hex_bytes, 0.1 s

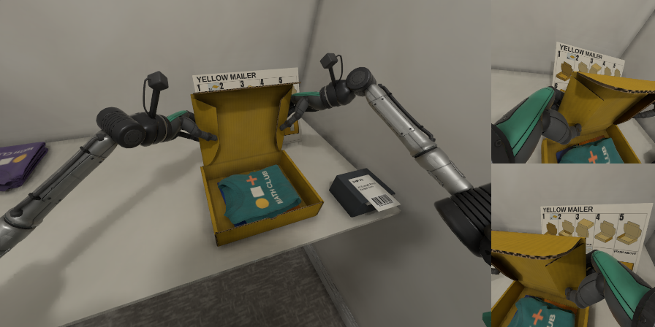R 112 287 493, -62 75 -23, -30 5 95, 23, tips 13 28 124, 21 66 125, 4 67 125, -12 67 122, -28 63 109. L -87 284 426, 79 58 22, 30 -5 -95, 24, tips 13 -29 124, 21 -67 125, 4 -67 125, -12 -69 121, -28 -66 109. Base. Head -9 34. Camera 478, 2 68 73, 100 -2 0

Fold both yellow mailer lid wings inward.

800800800800800800C487F4800800800800800800800800800800800800800800800800800800800800C268007F3800800800800800800800800800800800800800800800800800800
